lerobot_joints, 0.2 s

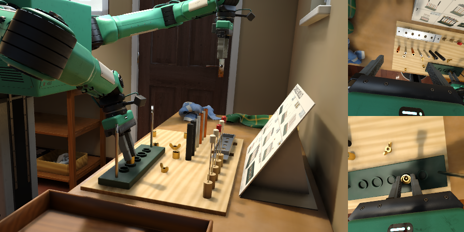R joints 86 35 -114 133 -131 79 -73, 426 -114 67, 34 0 -94, 0 -100 0, 23. L joints 112 48 -98 92 -75 97 -136, 617 297 350, 0 0 -100, 0 -100 0, 110. Torso joints 646. Base. Camera 778 -922 387, -26 94 -22, 96 28 4
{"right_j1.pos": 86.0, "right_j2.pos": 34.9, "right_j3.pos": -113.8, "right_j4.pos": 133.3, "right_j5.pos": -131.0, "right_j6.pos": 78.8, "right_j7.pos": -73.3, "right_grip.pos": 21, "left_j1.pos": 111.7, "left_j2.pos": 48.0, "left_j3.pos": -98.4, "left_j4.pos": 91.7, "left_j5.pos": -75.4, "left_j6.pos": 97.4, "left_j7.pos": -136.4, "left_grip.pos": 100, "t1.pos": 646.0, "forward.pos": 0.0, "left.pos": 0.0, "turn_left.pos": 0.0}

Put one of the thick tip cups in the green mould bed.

{"right_j1.pos": 85.6, "right_j2.pos": 34.7, "right_j3.pos": -114.0, "right_j4.pos": 133.2, "right_j5.pos": -131.4, "right_j6.pos": 78.8, "right_j7.pos": -73.0, "right_grip.pos": 0, "left_j1.pos": 111.7, "left_j2.pos": 48.1, "left_j3.pos": -98.4, "left_j4.pos": 91.7, "left_j5.pos": -75.4, "left_j6.pos": 97.4, "left_j7.pos": -136.4, "left_grip.pos": 100, "t1.pos": 646.1, "forward.pos": 0.2, "left.pos": 0.0, "turn_left.pos": 0.0}
